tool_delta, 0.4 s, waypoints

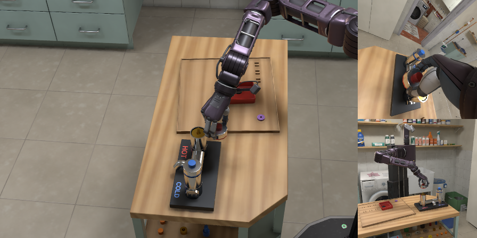R 48 1152 1072, 0 100 0, -64 0 -77, 43, tips 13 9 105, 20 65 105, 5 64 105, -8 36 47, -18 34 43. Base. Camera 1319, -4 72 70, 100 6 0

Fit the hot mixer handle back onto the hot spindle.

R430506460501500525485t502526495i499487497m500487496r500500500l500500500 B500500500
